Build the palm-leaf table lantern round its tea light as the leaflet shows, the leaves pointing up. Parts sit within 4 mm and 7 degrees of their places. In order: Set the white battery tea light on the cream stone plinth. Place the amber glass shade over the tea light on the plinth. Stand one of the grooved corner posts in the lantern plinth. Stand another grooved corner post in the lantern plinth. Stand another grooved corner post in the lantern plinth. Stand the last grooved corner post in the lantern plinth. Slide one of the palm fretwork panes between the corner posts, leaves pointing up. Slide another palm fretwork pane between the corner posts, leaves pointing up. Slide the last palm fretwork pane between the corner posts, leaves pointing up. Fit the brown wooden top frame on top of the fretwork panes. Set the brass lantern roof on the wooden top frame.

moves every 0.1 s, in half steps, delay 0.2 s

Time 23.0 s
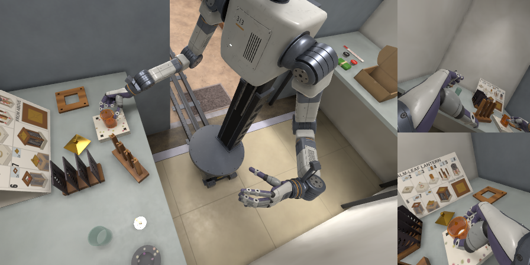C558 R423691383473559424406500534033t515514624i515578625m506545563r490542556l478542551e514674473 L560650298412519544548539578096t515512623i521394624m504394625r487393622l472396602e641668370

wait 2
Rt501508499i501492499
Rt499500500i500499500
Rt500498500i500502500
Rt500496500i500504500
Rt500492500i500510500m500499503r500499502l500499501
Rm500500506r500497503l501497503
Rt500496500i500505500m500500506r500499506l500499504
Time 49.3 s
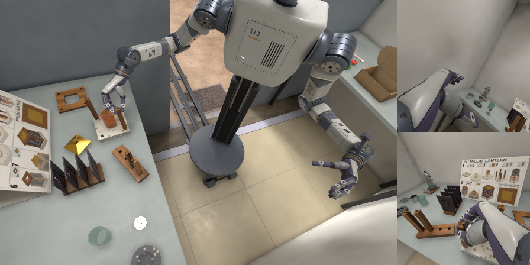C558 R439672374527574438410496456013t517533624i521562626m504561625r487555622l472557609e497659479 L628650304402519494502540592096t515512623i521394624m504394625r487393622l472396602e662668407

R500508500
R501508501
hold
hold
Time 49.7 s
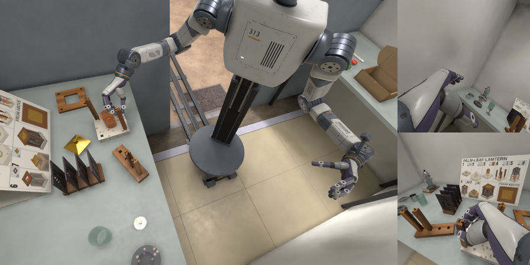C558 R439673374527574438410496456013t517533624i521562626m504560625r487555622l472557609e497659479 L628650304402519494502540592096t515512623i521394624m504394625r487393622l472396602e662668407

R500502500
R500496500
R500490500
R500486500
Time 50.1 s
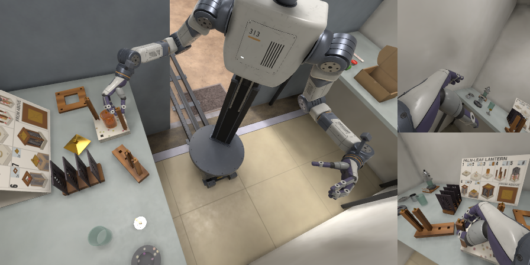C558 R439673374527574438410496456013t516533624i521562626m503560625r487555622l472557609e497659479 L628650304402519494502540592096t515512623i521394624m504394625r487393622l472396602e662668407

R500488500
R500490500
hold
hold
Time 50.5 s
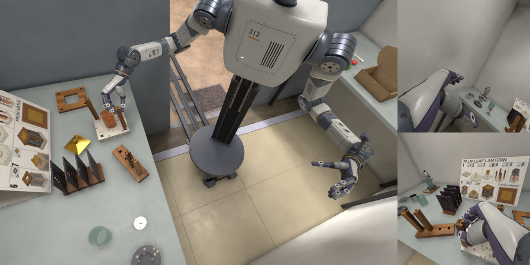C558 R439671374527574439410497456013t516533624i521561625m503560625r487555622l472557609e496659479 L628650304402519494502539592096t515512623i521394624m504394625r487393622l472396602e662668407

hold
R499504501497498500500
R497508503
R497508503497498500500
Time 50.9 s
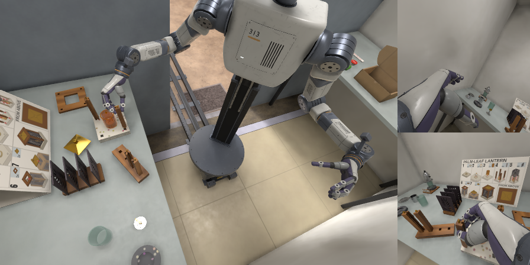C558 R439671374528574438410497456013t516533624i521561625m503560625r487555622l472557609e496658479 L628650304402519494502539592096t515512623i521394624m504394625r487393622l472396602e662668407

R499506501497498500500
R499510501t498516495m501493498
R500516500
R501518499
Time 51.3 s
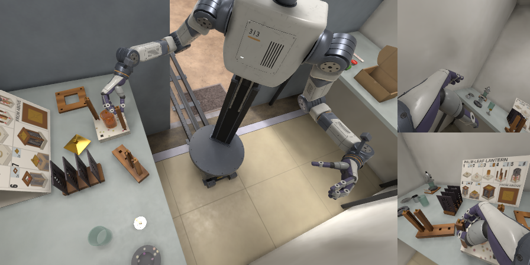C558 R439672375529573437411496454013t515533624i521561625m503560625r487555622l472557609e497658480 L628650304402519494502540592096t515512623i521394624m504394625r487393622l472396602e662668407

R500522500500500500500
R500524500
R500520500
R500512500
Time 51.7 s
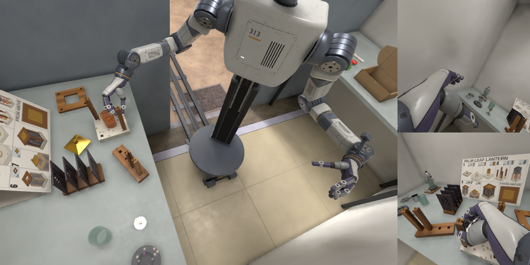C558 R439675375528572437411495454013t514533624i521561625m504561626r487555622l472557609e498659479 L628650304402519494502540592096t515512623i521394624m504394625r487393622l472396602e662668407

R500508500t501516495
R500508500
hold
hold
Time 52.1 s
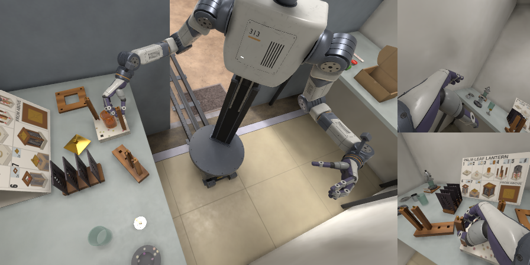C558 R439677375528572437411495454013t514533624i521561625m504561626r487555622l472557609e498659479 L628650304402519494502540592096t515512623i521394624m504394625r487393622l472396602e662668407

R501502499
R501496499
R500496500501504499500
R499496501504508499500
Rt502516495i499490496
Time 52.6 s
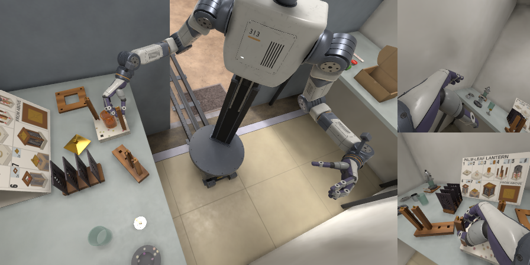C558 R439676375529572437411495454013t514533624i521561625m504561626r487555622l472557609e498659479 L628650304402519494502540592096t515512623i521394624m504394625r487393622l472396602e662668407

hold
hold
hold
hold
